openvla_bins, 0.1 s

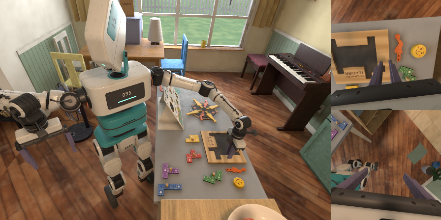R -438 187 699, -3 78 62, -81 35 -48, 128. L 376 266 1040, -5 78 63, 11 63 -77, 21. Base. Camera 917, 3 -78 -62

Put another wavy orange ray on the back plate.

128 128 128 128 128 128 255 129 138 121 128 135 132 41 128 128 128
